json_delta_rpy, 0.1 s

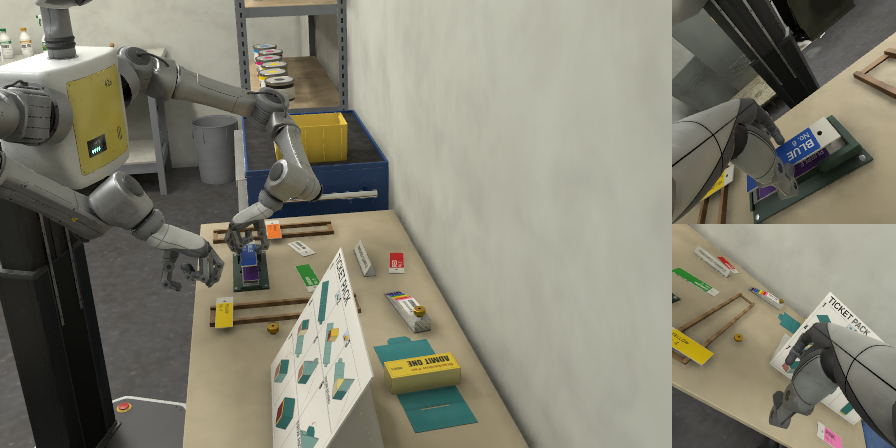R 474 -329 192, 3 -1 -100, 94 35 2, 28, tips 15 20 122, 17 82 123, 7 47 80, -11 43 71. L 423 108 54, -1 -2 -100, 93 36 -2, 19, tips 16 -26 122, 17 -74 124, 7 -48 68, -11 -47 60. Base. Camera 1030 -1451 856, -21 89 -40, 98 22 -2

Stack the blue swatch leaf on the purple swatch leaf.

{"left": {"position": {"x": 0.0, "y": 0.2, "z": -1.1}, "grip": 0.04}}
